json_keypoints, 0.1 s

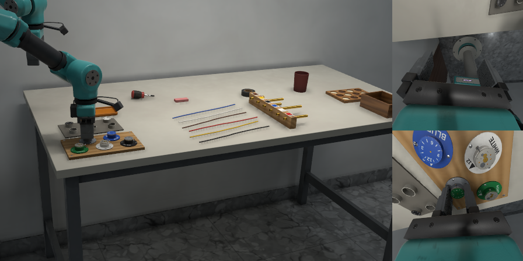R 720 23 39, 0 0 -100, 2 -100 0, 27. L 538 282 215, 0 0 -100, 0 -100 0, 94. Camera 833 -1523 674, 14 92 -38, 99 -14 4
{"right": {"points": [720.0, 24.0, 159.0, 719.3, 47.2, 38.9, 720.3, -0.2, 39.1]}, "left": {"points": [537.7, 282.2, 334.6, 537.7, 225.2, 214.6, 537.7, 339.2, 214.6]}}

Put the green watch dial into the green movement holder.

{"right": {"points": [720.1, 23.9, 162.0, 719.3, 43.9, 42.0, 720.2, 3.0, 42.1]}, "left": {"points": [537.7, 282.2, 334.6, 537.8, 225.1, 214.6, 537.8, 339.1, 214.5]}}
